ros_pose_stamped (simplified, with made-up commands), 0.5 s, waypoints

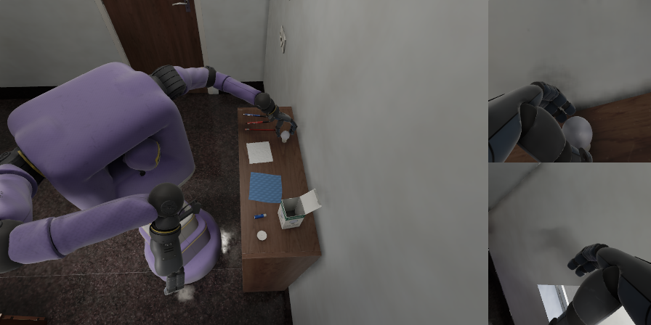R 493 -122 1372, -26 -34 -91, 89 -45 -9, 83, tips 17 -11 104, 26 92 107, 7 92 107. L 326 621 1109, 31 -18 -93, -49 -87 1, 51, tips 17 -6 106, 26 -73 107, 7 -73 107. Camera 714 -84 2015, -38 41 -83, 73 68 0
right_pose: {position: {x: 0.4934, y: -0.1216, z: 1.3723}, orientation: {x: 0.826, y: 0.520, z: -0.204, w: 0.076}}
right_gripper: {position: 0.0826}
right_thumb: {thumb_x: 0.0168, thumb_y: -0.0108, thumb_z: 0.1042}
right_index: {index_x: 0.0263, index_y: 0.0919, index_z: 0.1065}
right_middle: {middle_x: 0.0072, middle_y: 0.0919, middle_z: 0.1065}
left_pose: {position: {x: 0.3260, y: 0.6214, z: 1.1086}, orientation: {x: 0.951, y: -0.249, z: 0.175, w: 0.050}}
left_gripper: {position: 0.0514}
left_thumb: {thumb_x: 0.0170, thumb_y: -0.0063, thumb_z: 0.1057}
left_index: {index_x: 0.0263, index_y: -0.0733, index_z: 0.1069}
left_middle: {middle_x: 0.0072, middle_y: -0.0733, middle_z: 0.1069}

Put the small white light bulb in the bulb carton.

right_pose: {position: {x: 0.4933, y: -0.1215, z: 1.3723}, orientation: {x: 0.826, y: 0.520, z: -0.204, w: 0.075}}
right_thumb: {thumb_x: 0.0172, thumb_y: -0.0115, thumb_z: 0.1037}
right_index: {index_x: 0.0263, index_y: 0.0921, index_z: 0.1065}
right_middle: {middle_x: 0.0072, middle_y: 0.0921, middle_z: 0.1065}
left_pose: {position: {x: 0.3258, y: 0.6214, z: 1.1085}, orientation: {x: 0.951, y: -0.248, z: 0.174, w: 0.050}}
left_gripper: {position: 0.0346}
left_thumb: {thumb_x: 0.0170, thumb_y: -0.0137, thumb_z: 0.1057}
left_index: {index_x: 0.0263, index_y: -0.0629, index_z: 0.1069}
left_middle: {middle_x: 0.0072, middle_y: -0.0629, middle_z: 0.1069}
